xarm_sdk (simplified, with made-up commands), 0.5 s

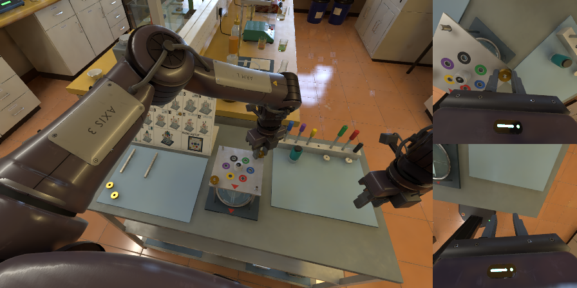R 431 -280 271, 0 0 -100, 36 -93 0, 34. L 565 -4 192, 0 0 -100, 67 -75 0, 27. Base. Camera 130 20 751, 60 19 -78, 29 -96 0
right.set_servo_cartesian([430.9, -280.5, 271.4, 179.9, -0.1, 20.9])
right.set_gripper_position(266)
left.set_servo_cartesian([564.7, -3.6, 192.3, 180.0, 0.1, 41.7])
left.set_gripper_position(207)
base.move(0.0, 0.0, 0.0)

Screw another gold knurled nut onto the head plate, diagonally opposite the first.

right.set_servo_cartesian([430.7, -280.6, 271.5, 179.8, -0.1, 20.9])
left.set_servo_cartesian([563.8, -3.7, 192.5, 180.0, 0.2, -25.7])
left.set_gripper_position(2)
base.move(0.0, 0.1, 0.0)
